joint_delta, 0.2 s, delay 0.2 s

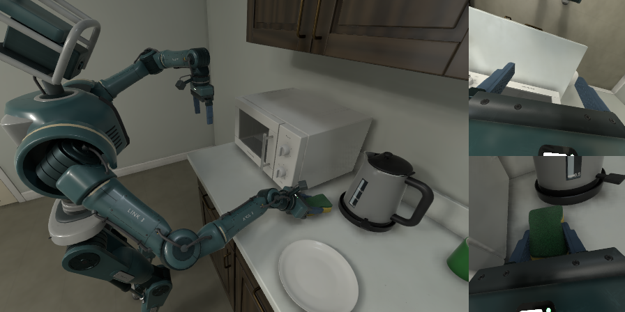R joints 40 40 -39 70 11 -32 -134, 702 -386 932, 90 -13 -42, -14 -99 0, 52. L joints 113 15 -91 84 -68 97 -106, 447 17 1171, -1 0 -100, -6 100 0, 110. Torso joints 444. Camera 205 -732 1494, 38 74 -55, 89 -45 0

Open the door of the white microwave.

R452564529638529441500498 L495481486461525490643500 T501
